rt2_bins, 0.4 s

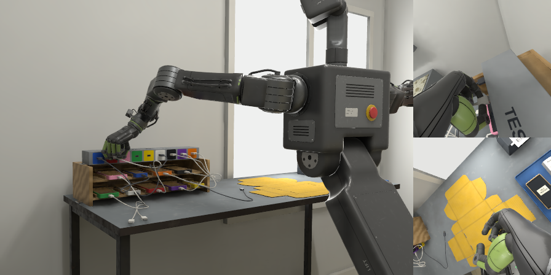R 470 -420 265, -3 91 -42, 55 -33 -77, 8, tips 17 30 107, 18 64 108, 6 44 74, -10 40 66, -21 39 59. L 580 511 149, 16 9 -98, 20 -98 -6, 2, tips 17 -34 106, 19 -58 108, 6 -45 63, -10 -43 56, -22 -41 51. Base. Camera -830 940 303, 86 -50 -5, -50 -87 1

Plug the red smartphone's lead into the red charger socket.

0 128 128 128 128 128 128 232 128 128 128 128 128 128 128 128 128 128 128 128 128 128 128 130 128 127 126 128 128 255 128 128 128 128 128 128 128 128 128 128 128 128 128 128 128 128 128 128
